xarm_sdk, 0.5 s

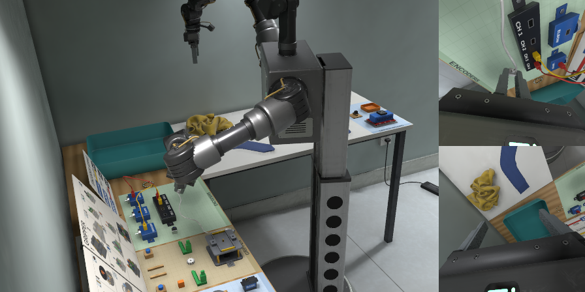R 410 -482 456, 0 0 -100, 0 100 0, 110. L 479 68 95, 24 -34 -91, 92 -21 32, 15. Base. Camera 247 1624 1074, 4 -89 -46, -100 -1 -7
right.set_servo_cartesian([409.7, -482.2, 456.3, 180.0, 0.0, -180.0])
right.set_gripper_position(850)
left.set_servo_cartesian([478.9, 68.1, 94.5, 160.3, 15.2, 71.7])
left.set_gripper_position(116)
base.move(0.0, 0.0, 0.0)

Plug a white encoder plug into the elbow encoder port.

right.set_servo_cartesian([409.7, -482.6, 456.4, 180.0, 0.0, -180.0])
left.set_servo_cartesian([516.9, 97.8, 99.1, 160.9, -3.8, 58.4])
left.set_gripper_position(0)
